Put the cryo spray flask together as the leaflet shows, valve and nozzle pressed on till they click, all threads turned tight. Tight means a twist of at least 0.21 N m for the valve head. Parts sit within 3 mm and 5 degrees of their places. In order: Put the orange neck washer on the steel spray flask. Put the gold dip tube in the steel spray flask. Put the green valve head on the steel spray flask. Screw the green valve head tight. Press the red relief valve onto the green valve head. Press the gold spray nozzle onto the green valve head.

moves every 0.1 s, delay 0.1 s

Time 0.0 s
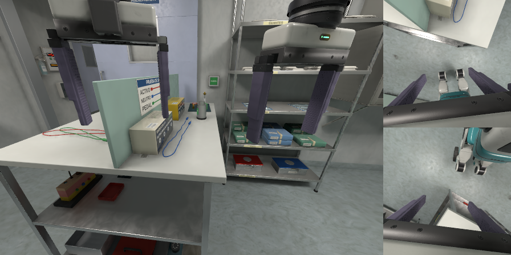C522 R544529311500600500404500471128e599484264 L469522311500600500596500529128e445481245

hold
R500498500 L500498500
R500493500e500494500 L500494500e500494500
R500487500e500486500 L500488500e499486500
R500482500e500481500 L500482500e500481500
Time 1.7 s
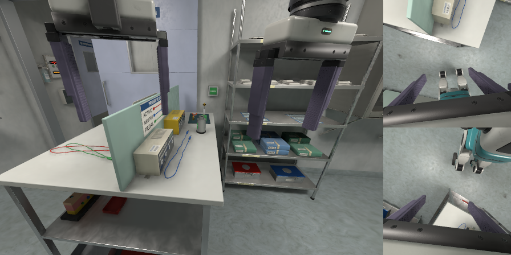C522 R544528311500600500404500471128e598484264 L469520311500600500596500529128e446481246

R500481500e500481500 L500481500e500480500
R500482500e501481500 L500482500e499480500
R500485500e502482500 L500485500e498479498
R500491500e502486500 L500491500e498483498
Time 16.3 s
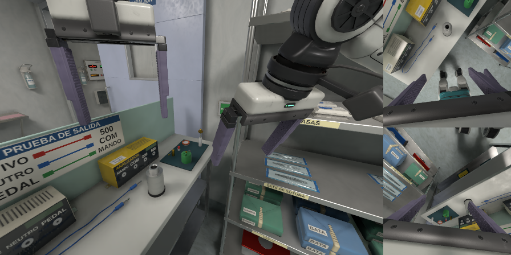C523 R528546318489592537404500471128e604515292 L468522311500600500596500529128e445481245

B525502562
B524501559
B523501556
L501500500 B521501552
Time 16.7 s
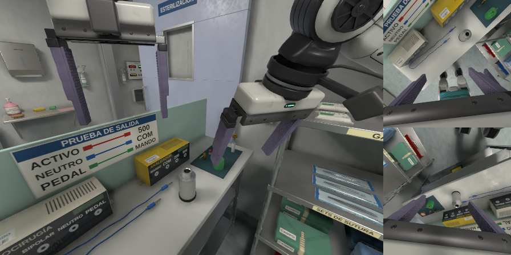C522 R528546318489592537404500471128e605515292 L468521311500600500596500529128e445481245

B519501548
B518501544
B517500540
R501500500 B515500535
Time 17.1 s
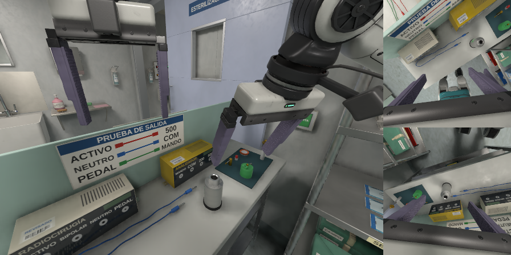C522 R528546318489592537404500471128e606515290 L469521311500600500596500529128e446481245

B512500531
B511500527
B509500522
B507501517
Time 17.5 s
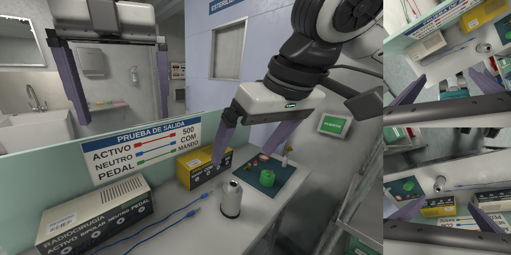C522 R529546318489592537404500471128e605515292 L469521311500600500596500529128e445481245

L502500500 B505501513
B504500509
hold
R501500500
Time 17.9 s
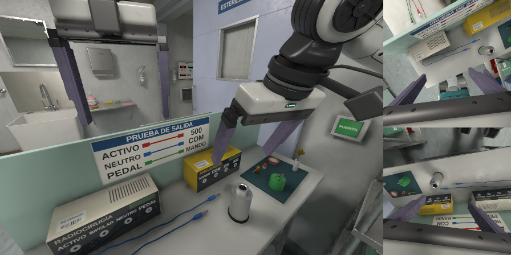C522 R529546318489592537404500471128e605515292 L469521311500600500596500529128e446481245

L500500500
hold
hold
hold
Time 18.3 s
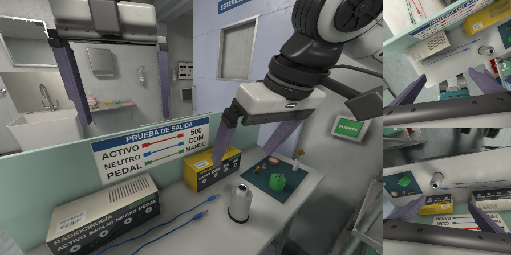C522 R529546318489592537404500471128e605515292 L469522312500600500596500529128e445481246

hold
R500502509505493499460 L501507502503505501467
R499504519511485498460 L503515504507509503500e487493489
R500505529518480496460 L504517505509511504500e482493489
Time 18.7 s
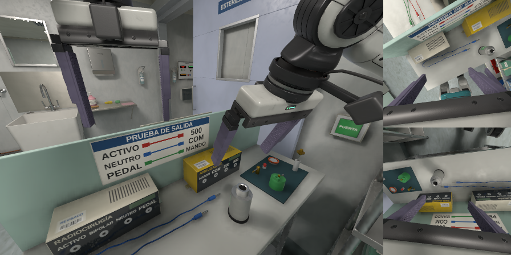C522 R529547321487590541407503463126e606516292 L469524312499600503597500525128e445480244

R501505537523476494460 L504516506509512503500e482495490
R503506544526476491476 L504516506509511503500e483496492
R506505549530479490500 L504517506509511503500e482498494
R510504551532482489500 L505517506509511503500e482500497
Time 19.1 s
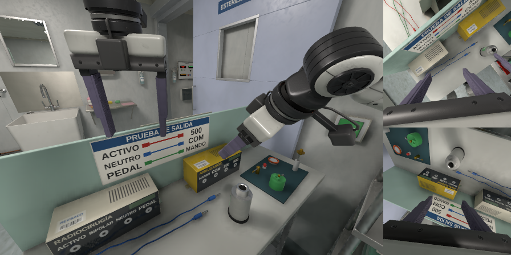C522 R529549338477573565426530440088e614525289 L471532315495598518600504508095e437478240

R513504550533484487500 L506516506509511503500e483502499
R513504548534486486500 L506516507509511503500e484503500
R512503545534487486500 L506517507509511504500e486503501
R509503540533485485500 L508517506510511504500e490502499
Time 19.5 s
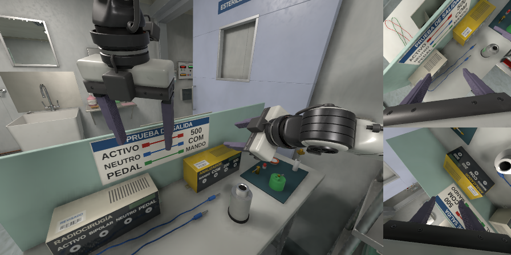C522 R534551360470539587451572451070e624538280 L474539318494594532599509491095e429479239

R507504536531483484500 L510517506510510503500e494500496
R504505534528482482500 L511517506509510502500e498498496
R501506534526481479500 L512518506509511503500
R501509536522481475500 L514520506510511503500
